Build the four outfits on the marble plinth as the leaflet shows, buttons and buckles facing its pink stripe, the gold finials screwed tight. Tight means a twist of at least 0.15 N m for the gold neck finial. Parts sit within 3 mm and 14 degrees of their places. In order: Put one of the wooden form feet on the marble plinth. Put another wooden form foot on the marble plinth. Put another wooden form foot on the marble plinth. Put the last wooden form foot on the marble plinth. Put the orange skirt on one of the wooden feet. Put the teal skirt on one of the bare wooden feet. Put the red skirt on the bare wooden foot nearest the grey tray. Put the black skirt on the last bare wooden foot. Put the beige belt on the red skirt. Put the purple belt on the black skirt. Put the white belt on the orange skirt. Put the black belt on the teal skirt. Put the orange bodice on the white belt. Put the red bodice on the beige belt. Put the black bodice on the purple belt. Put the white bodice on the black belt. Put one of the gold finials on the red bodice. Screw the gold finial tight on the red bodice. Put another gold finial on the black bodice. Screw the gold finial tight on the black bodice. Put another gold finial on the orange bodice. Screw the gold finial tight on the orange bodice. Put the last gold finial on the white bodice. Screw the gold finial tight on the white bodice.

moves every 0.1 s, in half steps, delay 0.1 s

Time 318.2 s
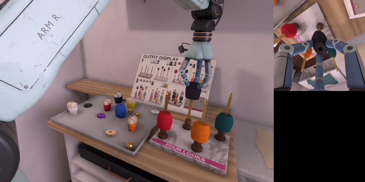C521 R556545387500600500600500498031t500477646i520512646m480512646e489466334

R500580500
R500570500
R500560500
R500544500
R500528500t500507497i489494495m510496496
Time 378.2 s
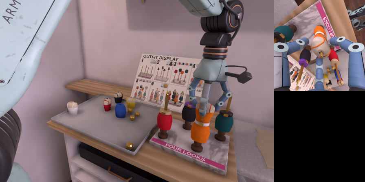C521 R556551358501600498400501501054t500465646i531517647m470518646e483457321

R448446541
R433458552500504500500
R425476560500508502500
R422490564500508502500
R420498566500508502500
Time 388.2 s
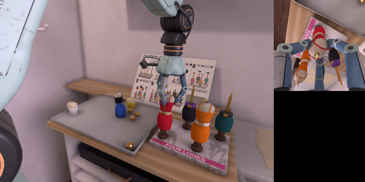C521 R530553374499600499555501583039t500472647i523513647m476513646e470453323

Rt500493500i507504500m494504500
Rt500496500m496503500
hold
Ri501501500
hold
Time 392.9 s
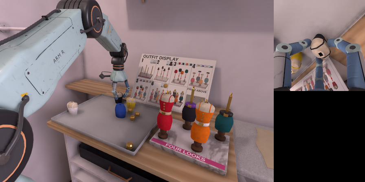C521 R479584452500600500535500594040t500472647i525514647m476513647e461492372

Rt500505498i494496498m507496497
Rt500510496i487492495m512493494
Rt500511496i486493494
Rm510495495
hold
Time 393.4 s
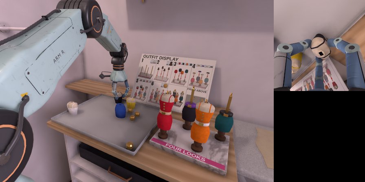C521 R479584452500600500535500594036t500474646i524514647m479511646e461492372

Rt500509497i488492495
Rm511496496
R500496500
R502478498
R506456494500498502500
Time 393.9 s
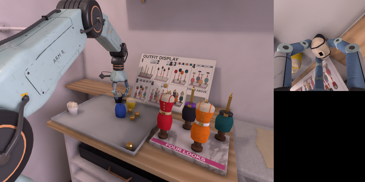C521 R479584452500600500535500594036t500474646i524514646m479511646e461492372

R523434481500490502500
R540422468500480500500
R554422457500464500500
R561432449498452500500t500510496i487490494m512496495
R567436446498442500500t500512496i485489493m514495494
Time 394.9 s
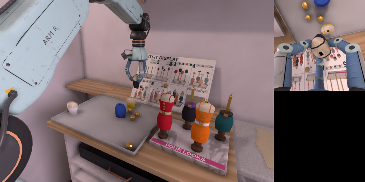C521 R506551430500600500463500593035t500474646i524513646m480511646e470471352

R575458440498438500500
R575460440498436500500
R578462436498436500500
R580462436498436500500
R578464438498436500500
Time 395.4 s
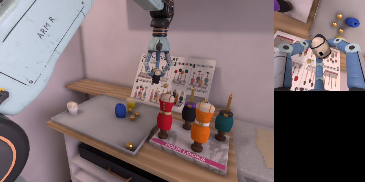C521 R527539413500600499417501555035t500474646i524514646m480511646e476466343

R580466438498438500500
R578470436498448500500
R578474436498458500500
R569482444500472500500
R557494455500484500500
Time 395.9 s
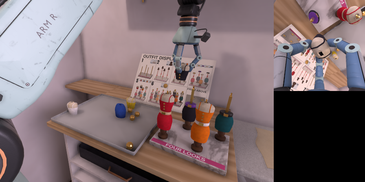C521 R549530396501600498400501507035t500474646i524514646m480511646e485466336

R536508472t501511496i486490493m511496496
R515520489t501509497i488491495m508498498
R502516498
Ri486490494
R500500500m509497497
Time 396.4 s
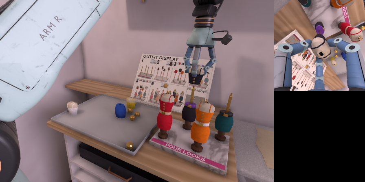C521 R557532389501600499400501500036t500474646i524514646m479512646e489467334

hold
hold
R500504500498502500500
R502510500498504500500i485490493m510496497
R502512502t501510496m510496496
R500510500t501510496i484489492
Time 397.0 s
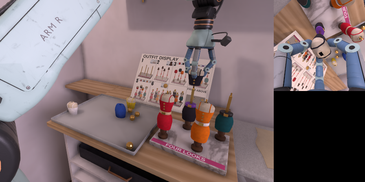C521 R557534389501600498400501501036t500474646i524514646m479512646e489468335

R500510500t501510496
R500510500
R500510500t501510496i485490493
R500510500
R500512500
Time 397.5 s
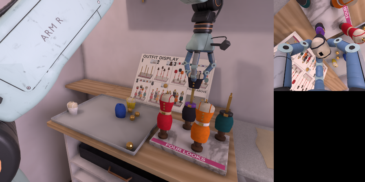C521 R557537389501600498400501501036t500474646i524514646m479512646e489468335

R500510500
hold
R500502500
hold
hold
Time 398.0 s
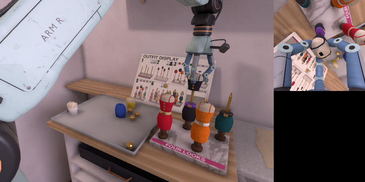C521 R557538389501600498400501501036t500474646i524514646m479512646e490468335

R500520500
R500542500
R500554500
R500554500
R500544500
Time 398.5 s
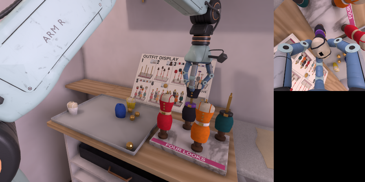C521 R557547389501600497400501501036t500474646i524514646m479512646e490469336

R500530502t501507498i489492495m507498498
R500514502t500502499i496497498m502499499
R500504500t500499500i501500500m499500500
R500500500t500497500i502501500m497501500
Rt500495500i504502500m496503500
Rt500492500i506504500m491505500
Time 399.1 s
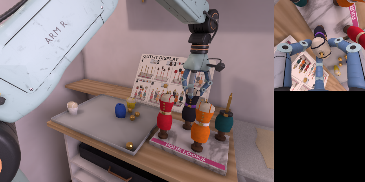C521 R557553389501600498400501501040t500472646i526515647m478512646e491470337

Rt500494500i504503500
Ri502501500m495503500
hold
hold
R500478500t500498500i501501500m498501500
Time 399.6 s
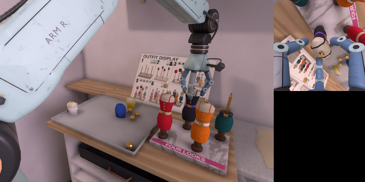C521 R557553389501600498400501501055t500465646i531518647m470517646e491470337

R496456502
R482442505
R463438508
R437446514
R415464519500498500500
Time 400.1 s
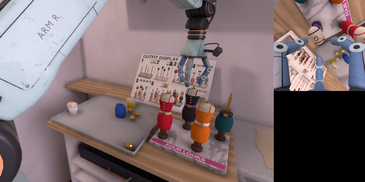C521 R552540390501600498400501501058t500463646i532519647m468518647e487466335

R403482523500496502500
R401494522500496502500
R399504522502494502500
R399510522502494502500
R401514522500496502500
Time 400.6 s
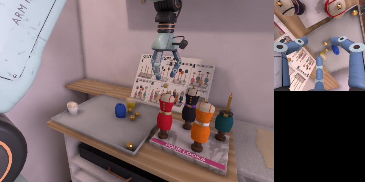C521 R525537397501600499400501497058t500463646i532519647m468518646e472457331

R401516522500496500500
R401520522500494500500
R401524522500494502500
R403526523502494502500
R403528521502494502500
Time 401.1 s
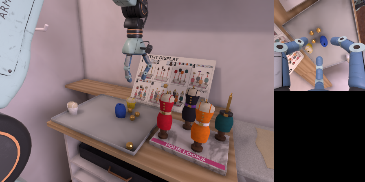C521 R497543403501600499400501493058t500463646i532519647m468518647e460453329

R403528521
R405530521500496502500
R405532521502494502500
R405534523502494502500
R407534521500496502500
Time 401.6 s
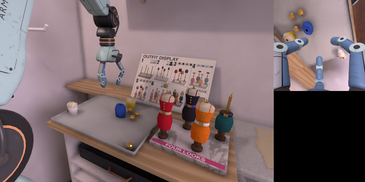C521 R470551409501600500401501488058t500463646i532519647m468518647e453453331

R407536521500496502500
R407538521502494502500
R407540521502494500500
R409542521
R411542521502498502500
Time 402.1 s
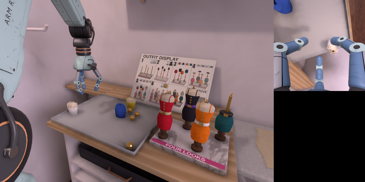C521 R444562414501600500401501483058t500463646i532519647m468518647e446456337

R419542519
R433538514500498502500
R459534510
R484528505
R496516500
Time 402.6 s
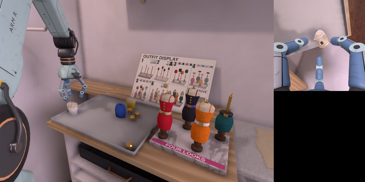C521 R427572418500600499402500482058t500463646i532519647m468518647e438461346

hold
R500500500
hold
R500502500
R500514502
R500528502
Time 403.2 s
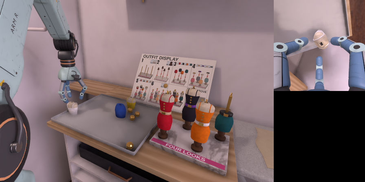C521 R427574419500600500402500482058t500463646i532519647m468518647e438462347

R500538502502502500500
R500540502t500503500i498498500m503499500
R500530502i495497499m505497499
R500522500i498498500m502499500
Rt500504499i494496498m506496498
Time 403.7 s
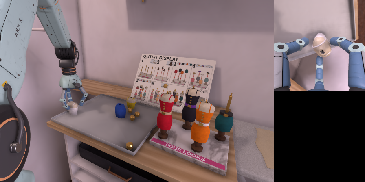C521 R427583419500600501401500483052t500466646i529517646m471517646e437465351

Rt500500501i501500500m499500500
R500500500t500499501
Rt500503501i498499501m502499501
Rt500505500
Rt500506500
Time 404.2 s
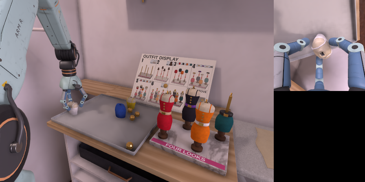C521 R427584419500600501401500483047t500468647i528516646m473516646e437466352

Rt500506500i496498500m504498500
Rt500505500i496498500m504498500
Rt500506500i496498500m504498500
Rt500503499i496498499m503498499
Rt500508497i490494496m509495496
Rt500512494i484490492m515491492
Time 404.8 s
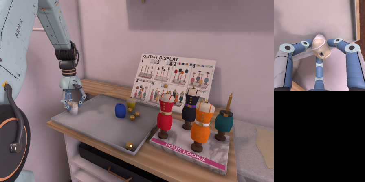C521 R427584419500600501401500483038t500475647i524514647m476514647e437466352

Rt500513494i483490492m516491492
Rm515492493
hold
Rm515493494
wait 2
R500478498
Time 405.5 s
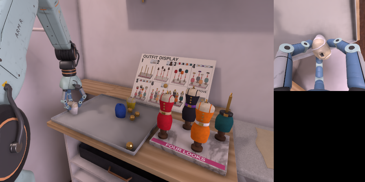C521 R427584419500600501401500483035t500476646i524514646m478513646e437466352

R506452496500502500500
R527432491500508500500
R549422485498516500500
R567426478498526500500
R580436474500538500500
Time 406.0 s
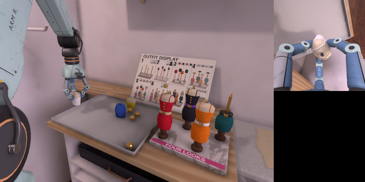C521 R434568417500600501400500492035t500477646i523514646m478513646e441460344

R586446473500552500500
R592450473500562500500
R594454471500568498500
R594458469500570498500i483489492m516494494
R594462469498570500500
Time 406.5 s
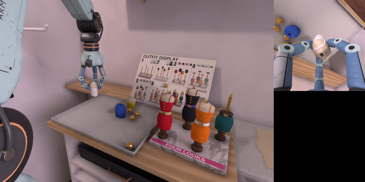C521 R459554409500600502410499544035t500477646i523514646m478513646e448452331

R596464471498574500500
R598468471500574500500
R598470469500572500500
R598470469500572498500
R598472469500572498500
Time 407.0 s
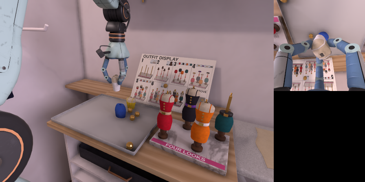C521 R486545400499600502459498591035t500477646i524513646m478513646e454450324

R598474469500572500500
R598476469500572500500
R600478470500572500500
R598478471500570500500
R600480470500572500500
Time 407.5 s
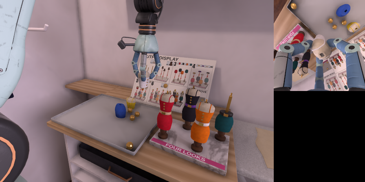C521 R513538392500600503527497596035t500477646i524513646m478513646e461451323

R600480470500572500500
R602482470500572500500
R600484470500572500500
R600484470500570500500t500511496i483491492
R602484470500570500500
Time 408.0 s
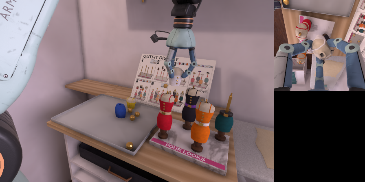C521 R541532383500600503582498557035t500477646i524513646m478513646e473455325

R600488470500564500500
R602490468500558500500
R602490470500544500500
R600492472500534500500
R590498473500522500500
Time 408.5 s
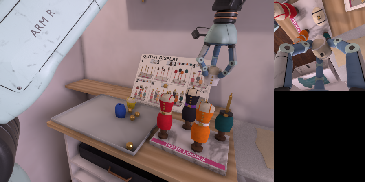C521 R568529375500600504600500508035t500477646i524514646m478513646e492465327

R573504476500510498500
R545514486500504498500
R518522497
R504516500
hold
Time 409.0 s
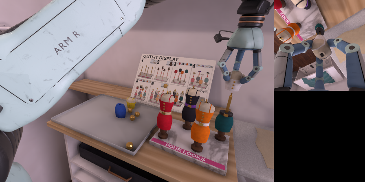C521 R582532371500600504600500500035t500477646i524514646m478513646e505476328

R500500500
hold
hold
R500504500498502500500i482491492m516494494
R502508498496506500500
R502510498
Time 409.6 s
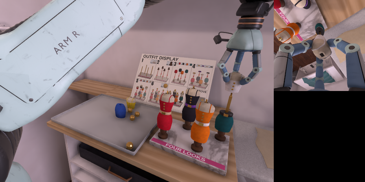C521 R582533371501600503600499499035t500477646i524514646m478513646e505476328

R500512500
R500512500
R500510500
R500510500
R500510502
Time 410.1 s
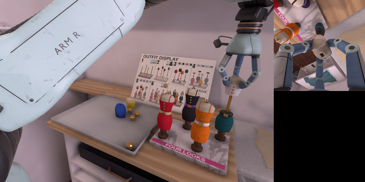C521 R582536370501600502600499497035t500477646i524514646m478514646e505476329

R500510502
R500510500
hold
hold
hold
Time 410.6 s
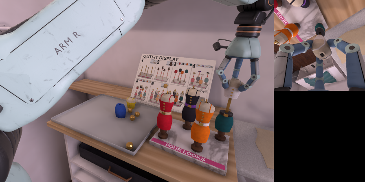C521 R582538370501600502600499497035t500477646i524514646m478514646e505476329

R500522500
R500544500
R500556502
R500554502
R500544502t501510496i481490491
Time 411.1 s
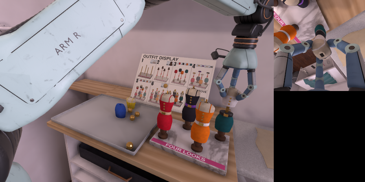C521 R582548370500600502600500497035t500477646i523514646m478513646e505476329

R500530502t500507497i486492493m512496495
R500516500t500503499i495497498m504499499
R500506500t500499500i501501500m499501500
Rt500497500i503502500m498502500
Rt500495500i504502500m496503500
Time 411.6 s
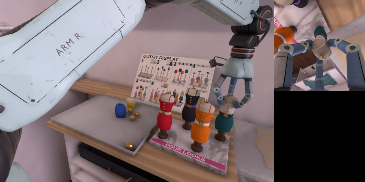C521 R582553370501600502600499497038t500475646i525515646m476514646e505477330

Rt500489500i508504500m492505500
Rt500491500i505502500m494503500
Rt500495500
Rm499500500
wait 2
R498476502
